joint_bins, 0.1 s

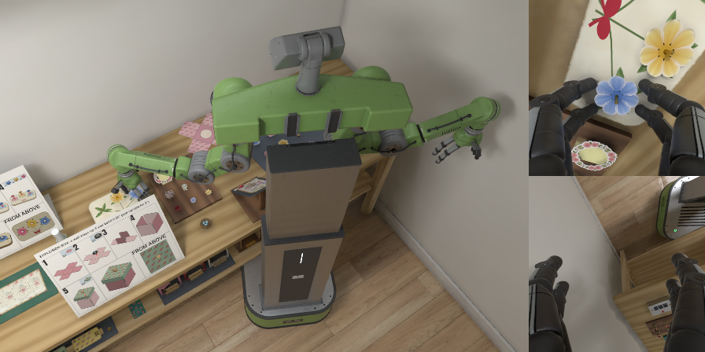R joints 90 -17 93 42 106 163 -74, 79 -608 253, 0 -1 -100, 0 100 -1, 126, tips 18 -74 147, 18 74 147, -18 74 147, -18 -74 147. L joints 76 1 35 63 138 122 -66, 190 623 33, 0 0 -100, 62 78 0, 49, tips 18 33 147, 18 -32 146, -18 -32 146, -18 32 147. Torso joints 771. Base. Camera -792 218 1602, 54 -7 -84, -12 -99 0

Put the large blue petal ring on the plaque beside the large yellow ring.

128 128 128 128 128 128 128 255 128 128 128 128 128 128 128 128 128 128 128 128 128 128 128 128 128 128 128 134 128 129 128 128 126 128 128 125 128 128 129 128 128 128 128 128
